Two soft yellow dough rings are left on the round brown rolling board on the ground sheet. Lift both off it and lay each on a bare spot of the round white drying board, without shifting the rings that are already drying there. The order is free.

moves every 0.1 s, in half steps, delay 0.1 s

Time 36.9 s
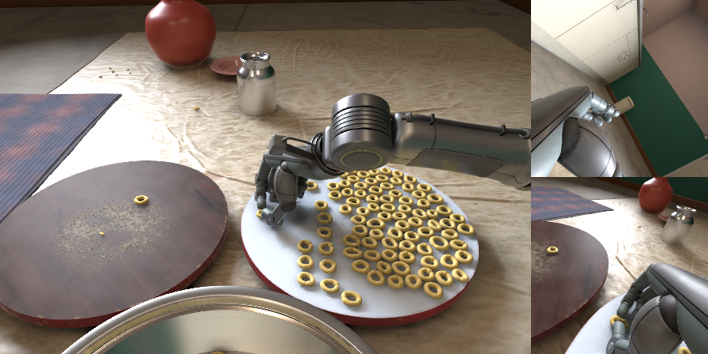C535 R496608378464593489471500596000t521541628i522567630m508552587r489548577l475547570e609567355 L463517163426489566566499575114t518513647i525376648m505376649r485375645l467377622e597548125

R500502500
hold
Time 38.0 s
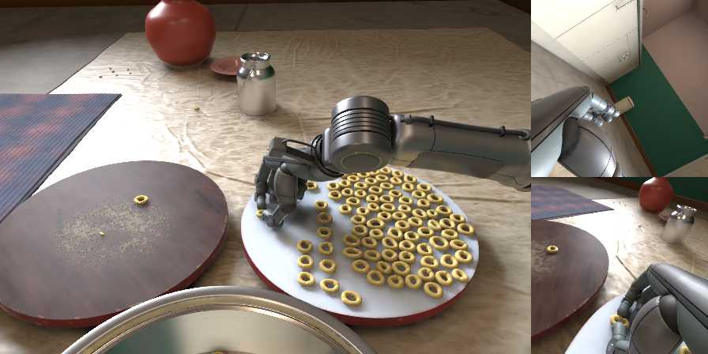C535 R496608378464593490471500596005t521538628i522571630m508552587r489548577l475547570e609567355 L463517163426488566566499575114t518513647i525376648m505376649r485375645l467377622e597548125

Rt499491502
Rt500494500
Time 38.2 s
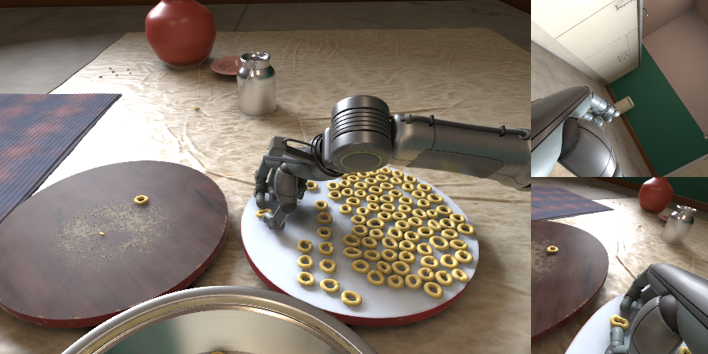C535 R496608378464593490471500596017t520531629i520581630m508551588r489547578l474547571e609567355 L463517163426488566566499575114t518513647i525376648m505376649r485375645l467377622e597548125

hold
Rt499497499
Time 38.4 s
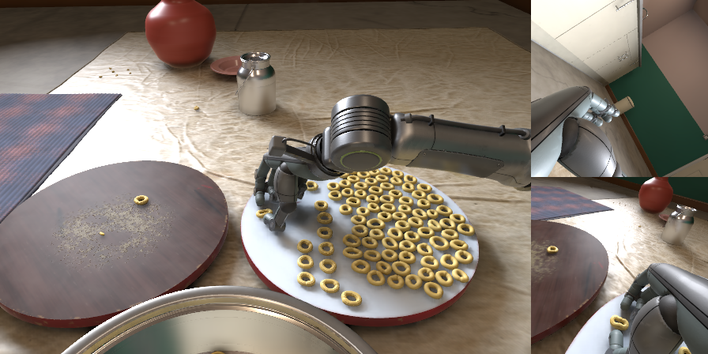C535 R496608378464593489471500596020t520529628i520582630m508551588r489547578l474547571e609567355 L463517163426488566566499575114t518513647i525376648m505376649r485375645l467377622e597548125

R500500500t499499500
R500496500t500502500
R500486500
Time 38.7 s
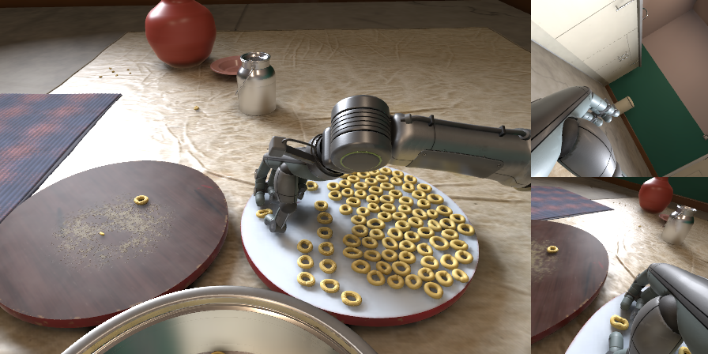C535 R496608378464593490471500596022t520527628i520582630m508551588r489547578l474547571e609567355 L463517163426489566566499575114t518513647i525376648m505376649r485375645l467377622e597548125

R500472500t500502499i500498499
R490462503499500507500t500501500i500501500
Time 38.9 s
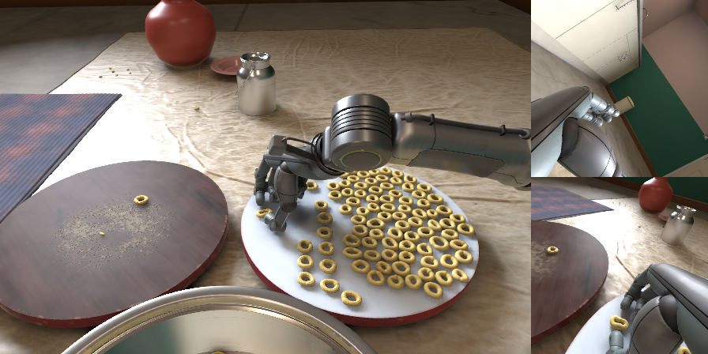C535 R496607378464593490471500596020t520529628i520582630m508551588r489547578l474547571e609567356 L463517163426488566566499575114t518513647i525376648m505376649r485375645l467377622e597548125

R473456505498504517500i500501500
R453458510495506528500
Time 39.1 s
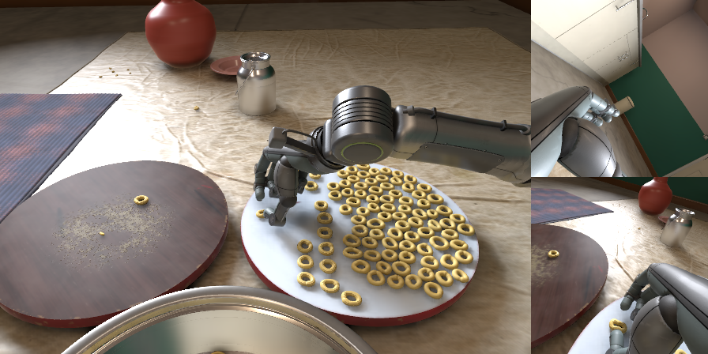C535 R495603378462592489472499596019t520530628i520582629m508551588r489547578l474547571e609567357 L463517163426488566566499575114t518513647i525376648m505376649r485375645l467377622e597548125

R436460512492508536500
R417466515489510542500
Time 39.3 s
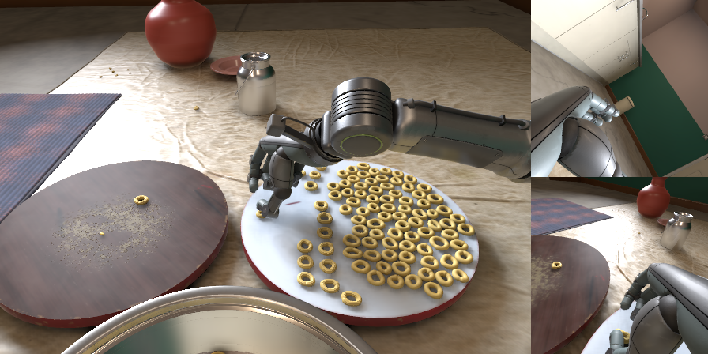C535 R492600379457589489473499596019t520530628i520582629m508551588r489547578l474547571e608566358 L463517163426488566566499575114t518513647i525376648m505376649r485375645l467377622e597548125

R399472516488510541500
R382484518490510533500
